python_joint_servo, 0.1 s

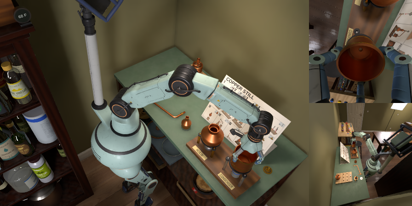R joints 59 40 70 4 69 -50, 318 -518 1073, 0 1 -100, 98 -18 0, 96, tips 0 -55 147, 48 28 147, -49 29 147. Torso joints 318. Base. Camera -386 -792 2157, 38 54 -75, 82 -57 0
arm.servo_j([1.029, 0.699, 1.216, 0.075, 1.200, -0.876])
arm.gripper.move(0.096)
arm.move_thumb(0.000, -0.055, 0.147)
arm.move_index(0.048, 0.028, 0.147)
arm.move_middle(-0.049, 0.029, 0.147)
torso.move(0.318)
base.move(0.000, 0.000, 0.000)

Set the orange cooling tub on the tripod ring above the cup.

arm.servo_j([1.029, 0.701, 1.221, 0.075, 1.191, -0.876])
arm.gripper.move(0.081)
arm.move_thumb(0.000, -0.031, 0.143)
arm.move_index(0.014, 0.011, 0.139)
arm.move_middle(-0.014, 0.011, 0.140)
